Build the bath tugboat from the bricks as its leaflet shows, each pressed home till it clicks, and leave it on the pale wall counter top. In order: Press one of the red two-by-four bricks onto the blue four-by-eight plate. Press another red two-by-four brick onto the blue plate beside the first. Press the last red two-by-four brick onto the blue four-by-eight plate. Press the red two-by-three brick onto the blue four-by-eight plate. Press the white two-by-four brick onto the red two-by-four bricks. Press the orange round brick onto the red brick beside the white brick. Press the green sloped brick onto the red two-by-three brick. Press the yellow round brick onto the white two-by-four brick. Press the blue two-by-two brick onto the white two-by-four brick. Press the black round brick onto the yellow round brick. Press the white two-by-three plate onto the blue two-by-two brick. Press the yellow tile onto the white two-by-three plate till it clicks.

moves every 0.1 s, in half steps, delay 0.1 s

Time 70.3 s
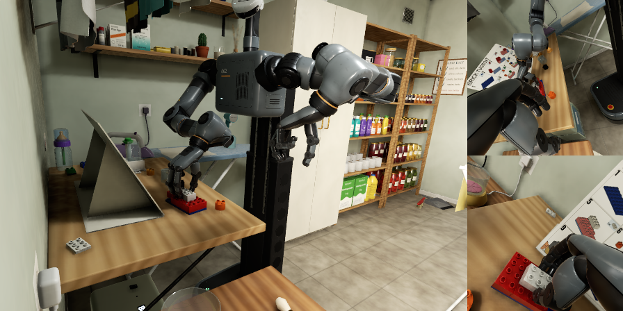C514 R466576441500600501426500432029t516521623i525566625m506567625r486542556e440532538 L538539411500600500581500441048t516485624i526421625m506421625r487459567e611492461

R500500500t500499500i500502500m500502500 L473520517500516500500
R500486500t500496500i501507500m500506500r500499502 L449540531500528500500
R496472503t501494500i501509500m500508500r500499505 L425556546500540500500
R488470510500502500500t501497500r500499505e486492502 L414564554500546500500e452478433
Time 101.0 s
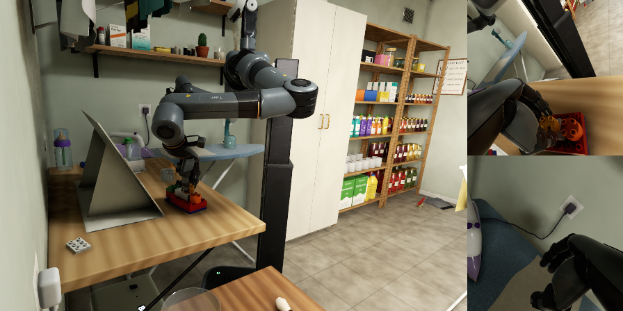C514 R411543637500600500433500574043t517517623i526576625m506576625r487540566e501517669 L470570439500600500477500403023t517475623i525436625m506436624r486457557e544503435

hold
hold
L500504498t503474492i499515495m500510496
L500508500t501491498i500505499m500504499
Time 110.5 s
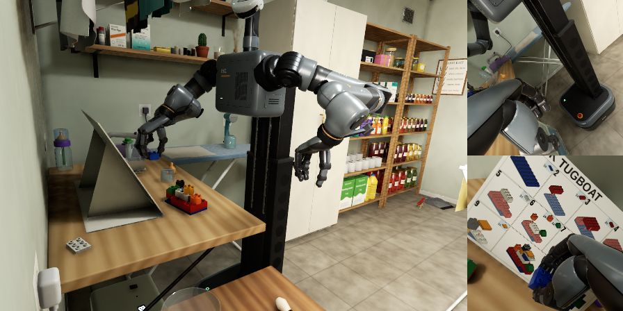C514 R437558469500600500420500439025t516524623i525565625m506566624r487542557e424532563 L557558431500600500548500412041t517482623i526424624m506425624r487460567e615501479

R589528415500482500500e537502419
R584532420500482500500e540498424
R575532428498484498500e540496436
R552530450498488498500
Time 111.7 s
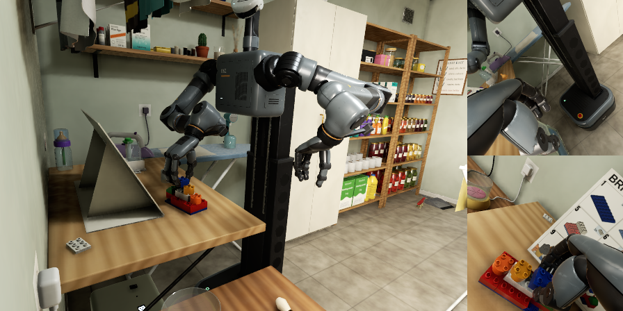C514 R463569445501600499432500427025t516524623i525565625m506566624r487542557e436532543 L557558431500600500548500412041t517482623i526424624m506425624r487460567e615501479

R504508497
R502508500
R500506500
R500506500
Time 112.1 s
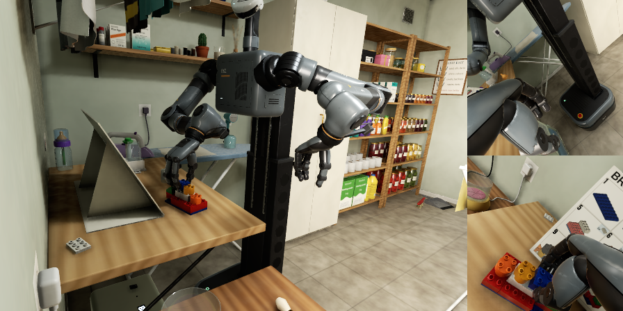C514 R464571444501600498431500427025t516524623i525565625m506566624r487542557e436532543 L557558431500600500548500412041t517482623i526424624m506425624r487460567e615501479

R500506500
hold
hold
R500508500
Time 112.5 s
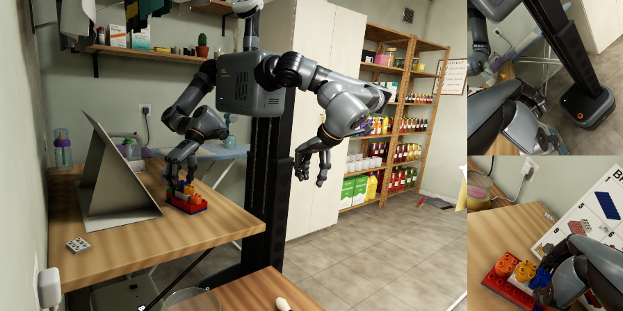C514 R464572444501600498431499427025t516524623i525565625m506566624r487542557e436532543 L557558431500600500548500412041t517482623i526424624m506425624r487460567e615501479

R500514500
R500516500502500500500
R500520500
R500518500
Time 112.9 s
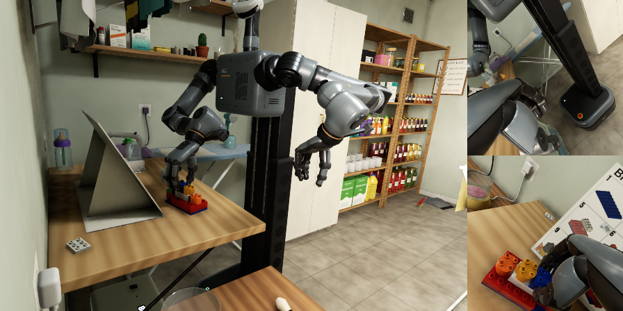C514 R464573444501600498431499427025t516524623i525565625m506566624r487542557e437533543 L557558432500600500548500412041t517482623i526424624m506425624r487460567e615501479

hold
R500508500
R500502500
R500496500
R500492502t506534488i498481493m500486494r500501499
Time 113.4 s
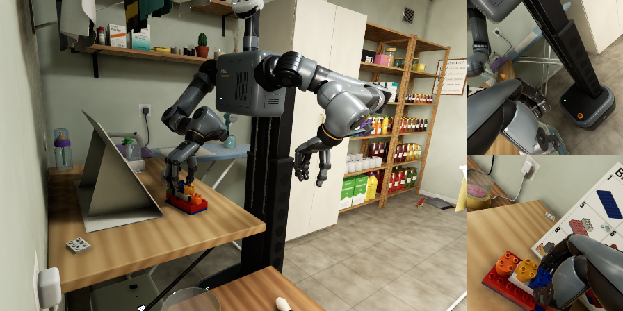C514 R464572444501600499431500427025t516524623i525565625m506566624r487542557e437533543 L557558431500600500548500412041t517482623i526424624m506425624r487460567e615501479

R500492502
hold
hold
hold
R500502498t504526492i499485495m500489496
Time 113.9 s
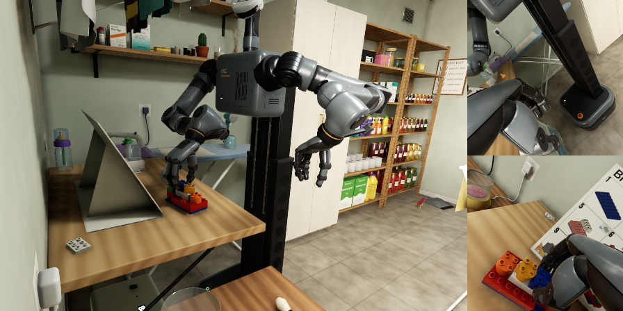C514 R464572444501600499431500427025t517524623i525565625m506566624r486543556e437533543 L557558431500600500548500412041t517482623i526424624m506425624r487460567e615501479

R500506500t501509498i500495499m500496499
Rt500499500i500501500m500501500
Rt500499500i500501500m500501500
Rt500499500i500502500m500502500
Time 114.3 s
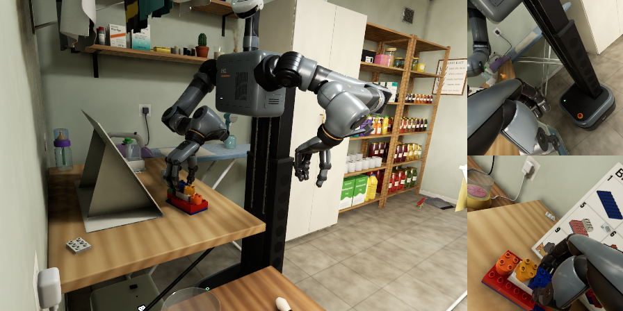C514 R464572444501600499431500427029t517521624i525567625m506567625r486543556e437533543 L557558431500600500548500412041t517482623i526424624m506425624r487460567e615501479

R498498500t500499500i500502500m500502500
R498484500t500496500i501507500m500506500r500499502
R500470502t500491500i501512499m500510500r500499505e491490495
R498464513t500493500m500509500r500499506
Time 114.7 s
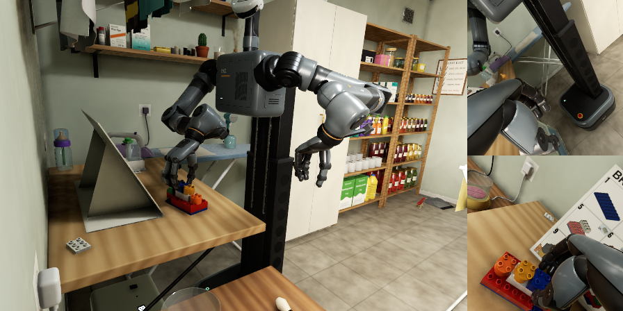C514 R464569444501600499431500427040t517517624i526574625m506573625r487542558e436532542 L557558431500600500548500412041t517482623i526424624m506425624r487460567e615501479

R493464528500498500500t500497500r500499505
R488476557500494500500i500501500r500499505
R481492589502490502500r500499504
R476506608502488502500r500499503e454510599
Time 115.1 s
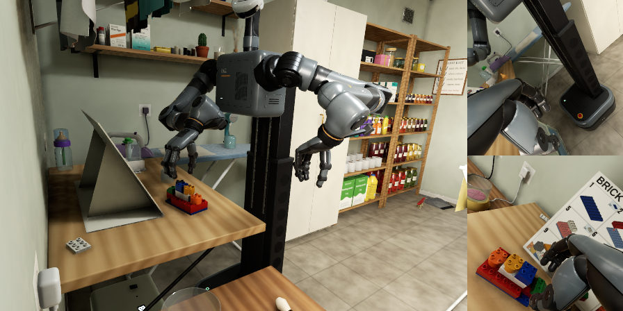C514 R461564456501600499435500424049t517514624i527579625m506579625r487541565e430533552 L557558431500600500548500412041t517482623i526424624m506425624r487460567e615501479

R477518614502488502500e456504611
R479532603502488502500r500500501e468500609
R487544586502490500500e480496597
R493544552502494500500
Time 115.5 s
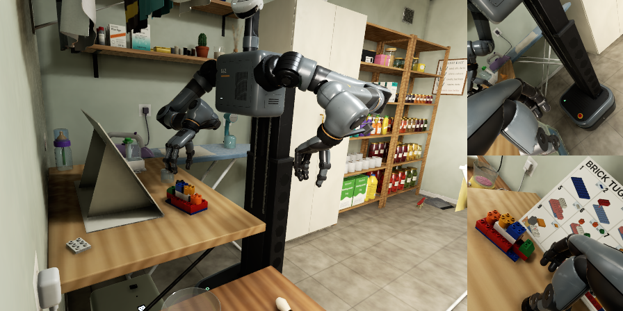C514 R456570478500600499441499419049t517514624i526579625m506579625r487540567e423533576 L557558431500600500548500412041t517482623i526424624m506425624r487460567e615501479

R496536523
R499520506
hold
hold
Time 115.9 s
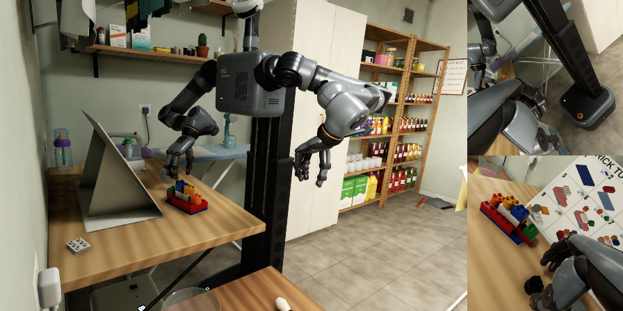C514 R456575482500600500442500418049t517514624i526579625m506579625r487540567e423534580 L557558431500600500548500412041t517482623i526424624m506425624r487460567e615501479

hold
R494522501500498500500t500503500i500497500m500497500
R490544502t500505500i500495500m500495500
R492540501t500505500i500495500m500495500
R498524500t500505500i500495500m500495500
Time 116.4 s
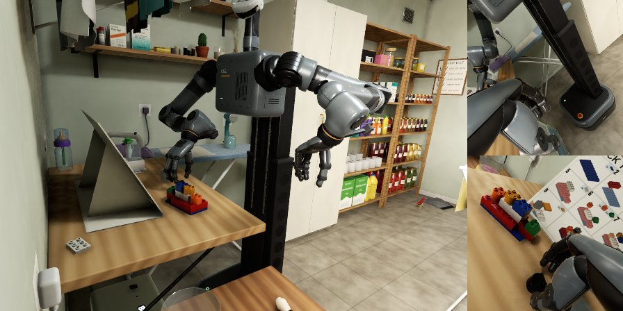C514 R455581482500600500443500418042t517517624i526576625m506575625r487540567e424534581 L557558431500600500548500412041t517482623i526424624m506425624r487460567e615501479

R500512500t500504500i499495500m500495500
Rt500504500i500495500m500495500
Rt500504500i499495500m500495500
Rt500505500i499495500m500495500
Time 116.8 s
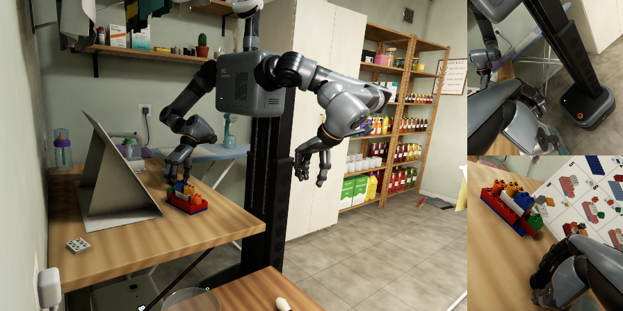C514 R455583482500600500443500418031t517522624i526569625m506569625r487540567e424535582 L557558431500600500548500412041t517482623i526424624m506425624r487460567e615501479

Rt500505500i499494500m500495500
R500496500t500500499i500499500m500494500
R500482502t500502499i500498499m500499499
R502462500t501515497i499492498m500495498r500500499e488490490
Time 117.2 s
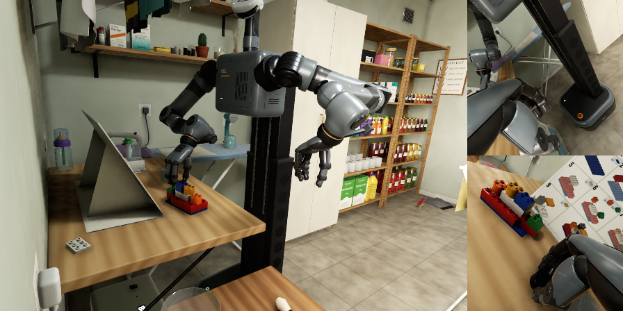C514 R455582482500600500443500418027t516522624i525567625m506564625r487540567e424534582 L557558431500600500548500412041t517482623i526424624m506425624r487460567e615501479

R506444489500496500500t503526493i499488496m500491495r500500497
R509432472500490500500t503526492i499487496m500490495
R522434437500478500500i499486496m500489496r500500497
R534444405500466500500t503524493r500500497e491476404
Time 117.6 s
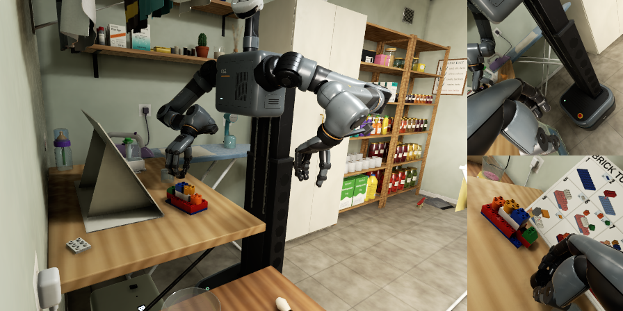C514 R456570477500600500448500415023t516526623i525566625m506564624r487540564e421532573 L557558431500600500548500412041t517482623i526424624m506425624r487460567e615501479

R541458387502458500500t503526492i499485496m500489496r500500497e496468393
R543468383502454502500t503529490i499483495m500487494r500500497e506466395
R543482387500456500500t504532488i499482494m500485493r500500497e514466404
R539492398498462498500t505533487i498481493e518468418
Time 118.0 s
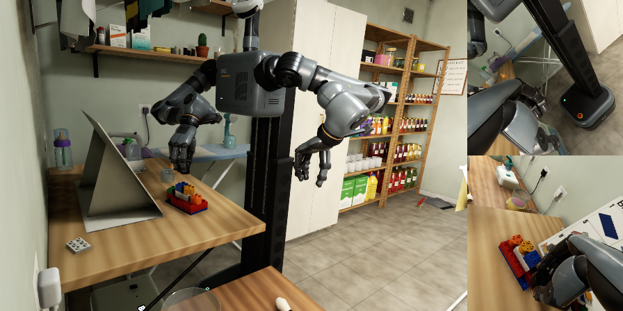C514 R466561452499600501478501403023t516526623i525566625m506564624r487540560e422524549 L557558431500600500548500412041t517482623i526424624m506425624r487460567e615501479

R526506428496472499500r500501498
R514516461496484499500r500501498
R504514485
Rt505530489i499483494m500486494r500501499
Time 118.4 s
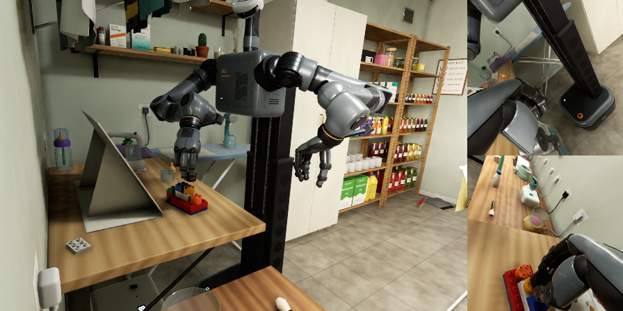C514 R471563439500600500495500400022t516526623i525566625m506564624r487541557e426521541 L557558431500600500548500412041t517482623i526424624m506425624r487460567e615501479

R500502502500500500500t504523493i499486496m500489496
R500500502500500500500r500501499
R500502500
R494508501500500498500
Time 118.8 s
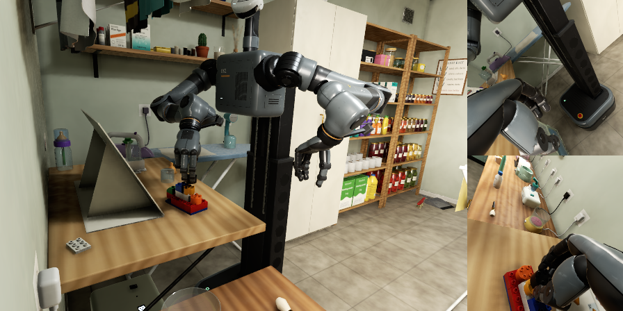C514 R471563439500600500495500400023t517526623i525567625m506564625r486542556e426522541 L557558431500600500548500412041t517482623i526424624m506425624r487460567e615501479

R493512505499500496500
R495510505
R498508502
R498506500
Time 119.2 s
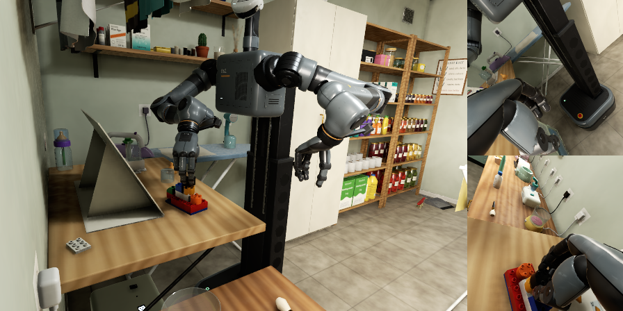C514 R470565439502600500495500400023t517526623i525567625m506564625r486543556e425523543 L557558431500600500548500412041t517482623i526424624m506425624r487460567e615501479

R500506498
hold
hold
hold
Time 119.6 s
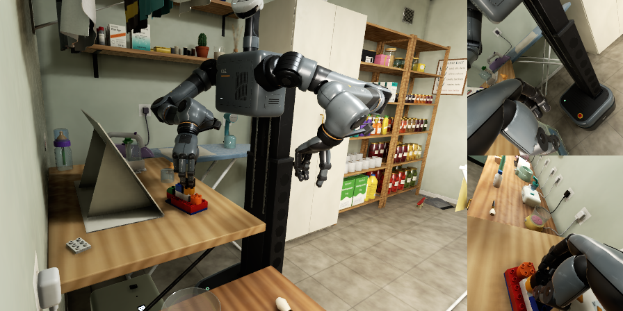C514 R470566439502600500495500400023t517526623i525567625m506564625r486543556e425523543 L557558431500600500548500412041t517482623i526424624m506425624r487460567e615501479

R500500500500496500500
R500500498500494500500
hold
R498502498
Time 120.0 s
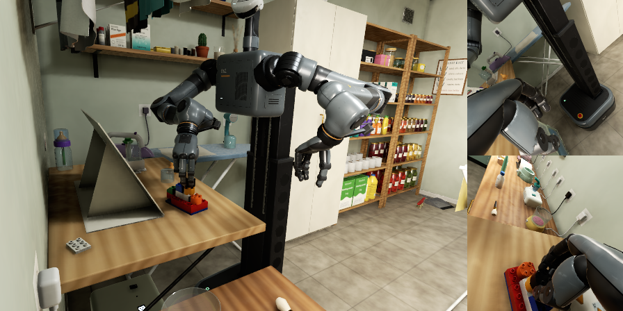C514 R470566439502600500498500400023t517526623i525567625m506564625r486543556e425523543 L557558431500600500548500412041t517482623i526424624m506425624r487460567e615501479

R498506500
R500512500
R500516500t502525492i499485495m500489495
R500518502t503529490i499483494m500487494
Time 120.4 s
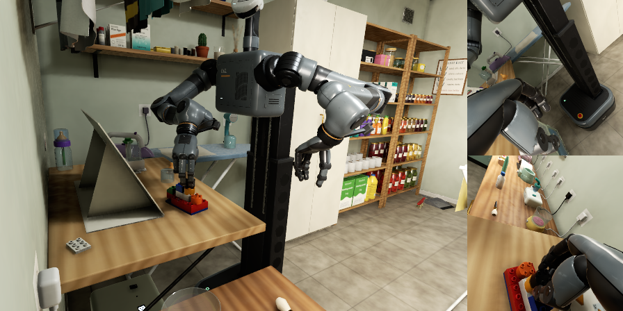C514 R470567439502600499498499400023t517526623i525566625m506564624r486543556e425523543 L557558432500600500548500412041t517482623i526424624m506425624r487460567e615501479

R500518500t503532489i499482494m500486494
R498516500t504533488i498481494
R498506502m500486494
R498500502
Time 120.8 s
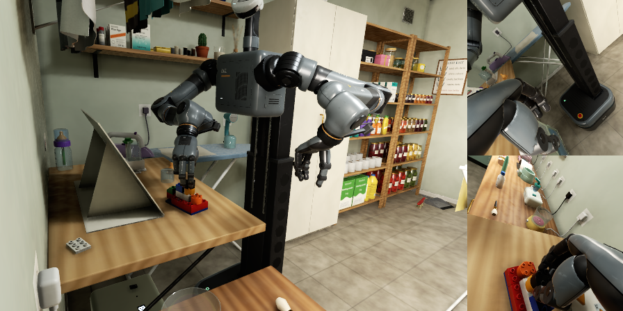C514 R470567439502600499498499400022t516526623i525566625m506563624r486543556e425523543 L557558432500600500548500412041t517482623i526424624m506425624r487460567e615501479

R500494500
R500490500
R500490502t504527491i499484495m500488495
Rt503524493i499486496m500490496
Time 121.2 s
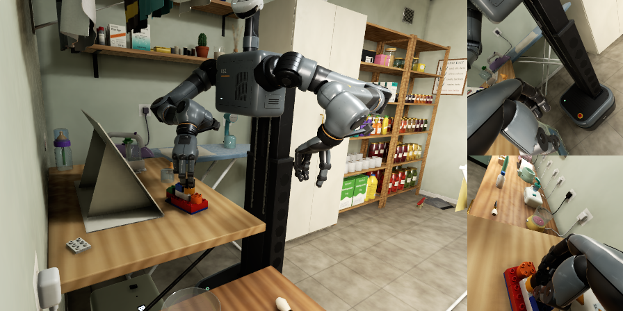C514 R470566439502600500498500400022t516526623i525566625m506563624r486543556e425523543 L557558431500600500548500412041t517482623i526424624m506425624r487460567e615501479

hold
hold
R500504498t502518495i499489497m500492497 L487500498500492500500
R500508500t501506499i500496499m500497499 L471498497500482500500
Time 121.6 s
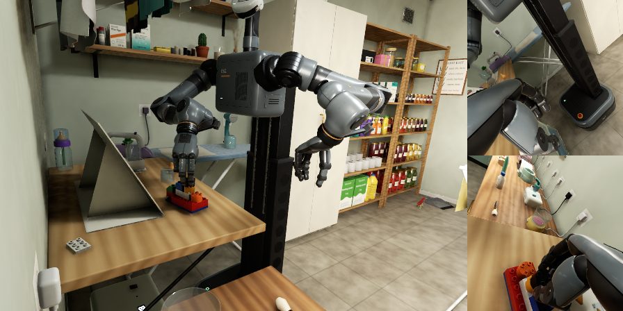C514 R470566439502600500498500400023t516525624i525566625m506564624r486543556e425523543 L557558431500600500549500413041t517482623i526424624m506425624r487460567e615501479

Rt500499500i500501500m500501500 L446496493500466500500
Rt500499500i500502500 L423496489500450500500
Rt500499500i500502500m500502500 L404496484500436502500
R500498500t500499500i500502500m500502500 L392494484500428502500
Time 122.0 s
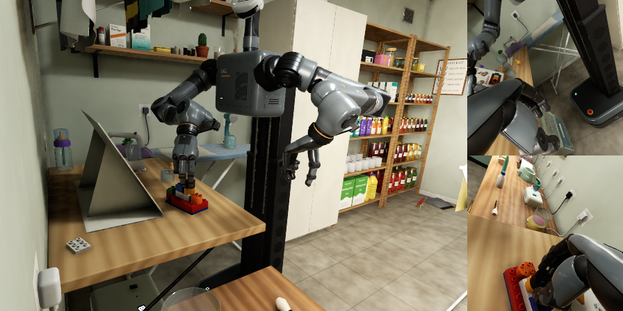C514 R470567439502600500498500400027t516523624i525568625m506565625r486543556e425523543 L543558429501600500573499431041t517482623i526424624m506425624r487460567e613506476

R500486500t500496500i500505500m500507500r500499502 L385494483498426502500
R498472502t500494500i501507500m500509500r500499505 L385494483498426502500e488510478
R494458513t501496500r500497506 L396494486498432502500
R490448526r500498506 L413496489498444502500
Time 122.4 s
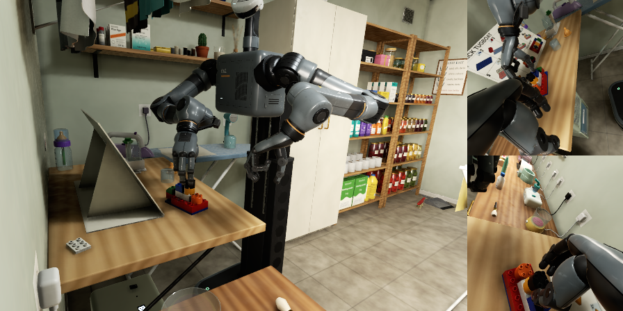C514 R470563439502600499498500400039t516518624i526574625m506573625r487541559e424522543 L518557425501600501598499480041t517482623i526424624m506425624r487460567e610508471

R486446539r500499505e470482526 L438502493498460502500
R484452547i500500499r500500504e469482532 L463506496498476502500
R486472539t500501500 L484504499498488502500
R492490522
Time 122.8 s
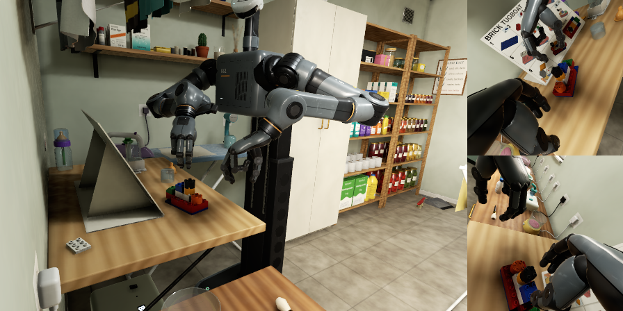C514 R466552448502600499498499400041t517518624i526576625m506575625r487540566e418519550 L507557424501600501600499506041t517482623i526424624m506425624r487460567e608510467

R497500509 L500500500
hold
hold
hold
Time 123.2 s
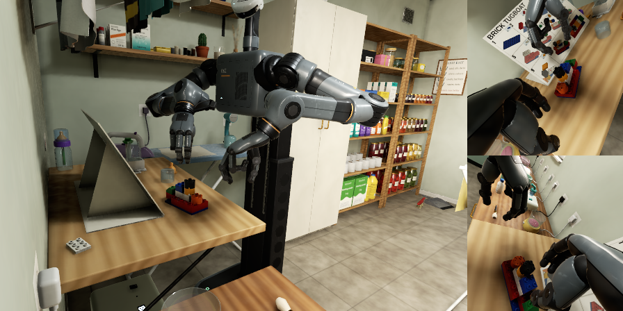C514 R466552450502600500498500400040t517519624i526576624m506575625r487540566e418519551 L506557424500600500600500507041t517482623i526424624m506425624r487460567e608510467

hold
B500500503
B500500509
B500500517
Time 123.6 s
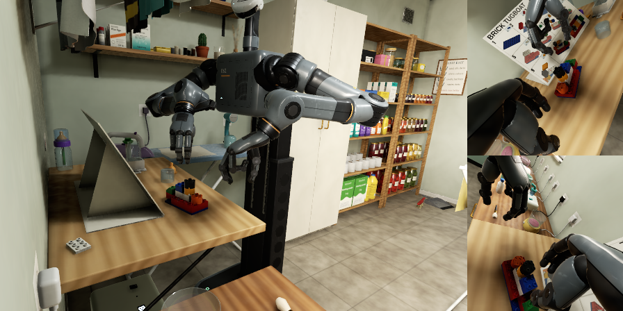C514 R466552450502600500498500400040t517519624i526576624m506575625r487540566e418519549 L507557424500600500600500508041t517482623i526424624m506425624r487460567e608510468

B500500524
L502500500 B500500530
L502500500 B500500536
R502498500 L502500500 B500500541
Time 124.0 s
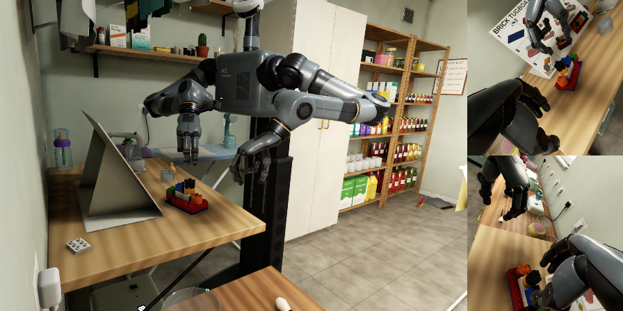C514 R474552445502600500506500400040t517519624i526576624m506575625r487540566e418519540 L517557422500600500599500515041t517482623i526424624m506425624r487460567e615510476

B500500546
R502500500 B500500551
B500500556
L502500502 B500500561
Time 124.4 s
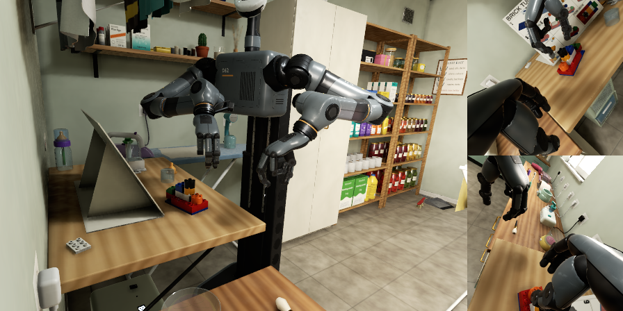C514 R490552439502600500521500402040t517519624i526576624m506575625r487540566e421519524 L536557423500600500595500530041t517482623i526424624m506425624r487460567e625510491

B500500566
B500500570
B500500573
B500500576
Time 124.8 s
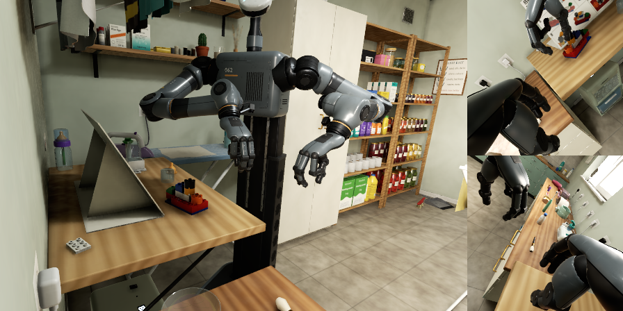C514 R513552434502600501540500409040t517519624i526576624m506575625r487540566e428519502 L561557428500600500587500549041t517482623i526424624m506425624r487460567e635510514

B500500579
B500500581
B500500583
B500500584
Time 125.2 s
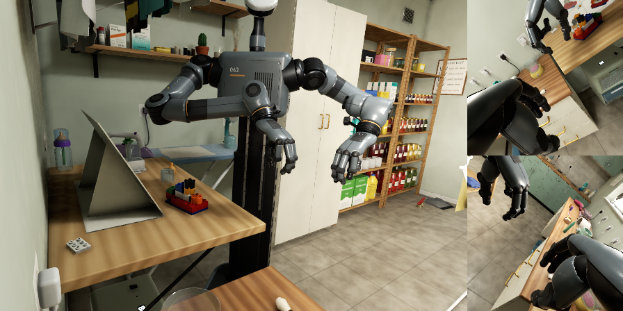C514 R541552435502600501561500421040t517519624i526576624m506575625r487540566e443519480 L590558441500600500573500568041t517482623i526424624m506425624r487460567e641510542

B500500584
B500500584
R500500502 B500500583
B500500583
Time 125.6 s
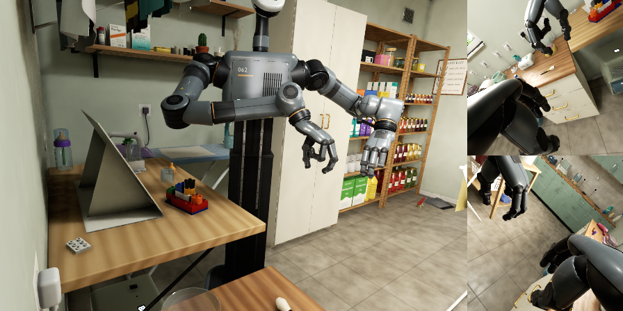C514 R570552443501600501579500439040t517519624i526576624m506575625r487540566e463519462 L615558461500600500553500585041t517482623i526424624m506425624r487460567e638510572

B500500582
B500500578
B500500576
B500500573
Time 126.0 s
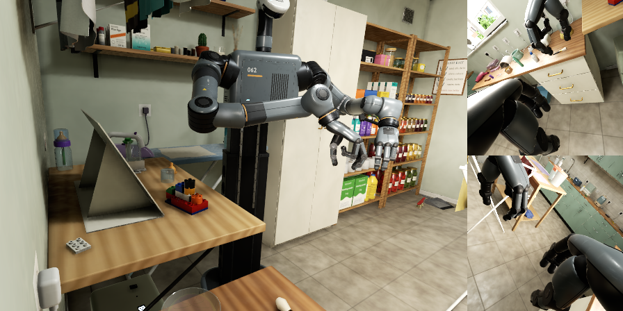C514 R594552458501600502592500461040t517519624i526576624m506575625r487540566e486519450 L634558486500600500531500595041t517482623i526424624m506425624r487460567e629510599

B500500570
B500500566
B500500561
B500500556
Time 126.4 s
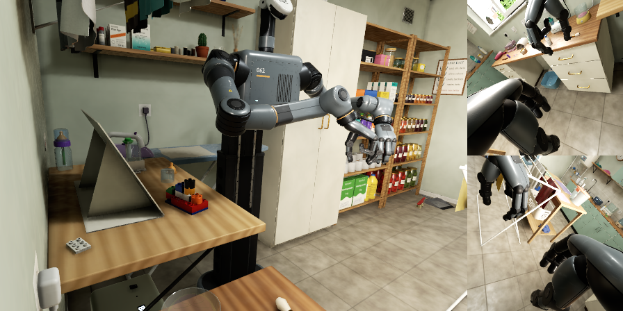C514 R612552475501600502598500481040t517519624i526576624m506575625r487540566e507519444 L645558510500600500510500599041t517482623i526424624m506425624r487460567e617510619

B500500551
B500500546
B500500540
R500500498 L500500498 B500500534
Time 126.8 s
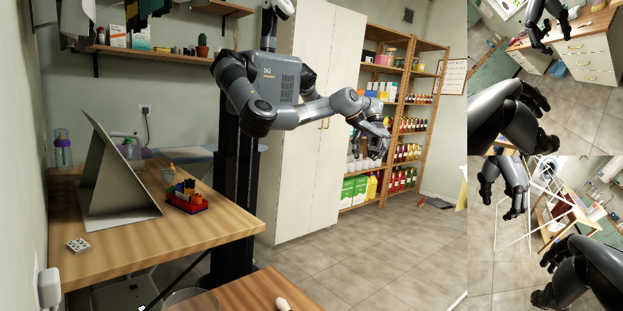C514 R622552489500600502600500496040t517519624i526576624m506575625r487540566e522519442 L649557529500600500495500600041t517482623i526424624m506425624r487460567e606510632

B500500528
B500500522
R498498498 B500500516
R497498496 L500498498 B500500509
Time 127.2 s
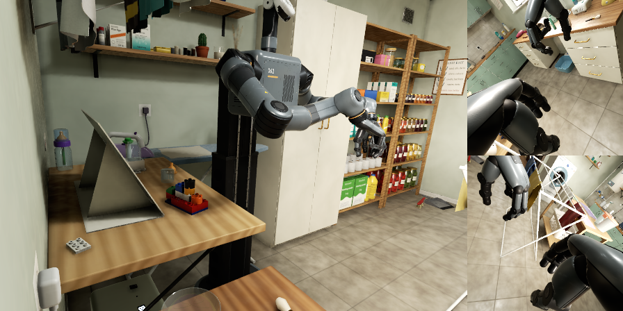C514 R627552497500600502600500504040t517519624i526576624m506575625r487540566e530519442 L650558539500600500487500599041t517482623i526424624m506425624r487460567e600510638

B502500503
B510500500
B523500499
B536500499
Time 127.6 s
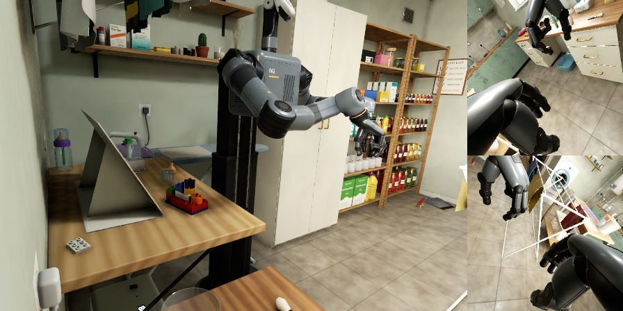C514 R628551496501600501600499505040t517519624i526576624m506575625r487540566e533519439 L652557539500600500486500599041t517482623i526424624m506425624r487460567e602510635

B547500499
R507506493 B555500499
B559500499
B559500499
